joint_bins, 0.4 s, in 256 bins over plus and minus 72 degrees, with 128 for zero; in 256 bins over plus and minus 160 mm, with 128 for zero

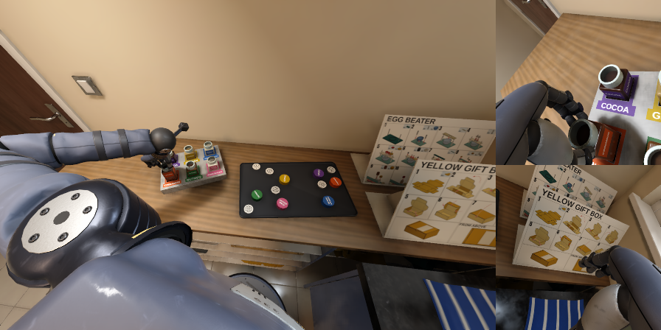R joints 58 105 -32 132 -86 73 -146, 378 -380 370, 0 0 -100, 100 0 0, 96, tips 15 -12 123, 21 106 124, 4 106 125, -13 107 122, -28 104 102. L joints 93 104 -117 125 43 -91 125, 285 558 114, 0 1 -100, 10 -100 -1, 30, tips 15 -23 124, 24 -68 125, 6 -69 125, -10 -42 56, -22 -41 51. Torso joints 838. Base. Head 34 50. Camera 114 43 635, 53 35 -77, 55 -83 0

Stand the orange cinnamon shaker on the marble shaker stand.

128 128 128 128 128 128 128 255 128 128 128 128 128 128 128 128 128 128 128 128 128 128 128 126 126 126 127 127 131 131 43 128 128 128 128 128 128 128 128 128 128 128 128 128 128 128 128 128 128 128 128 128
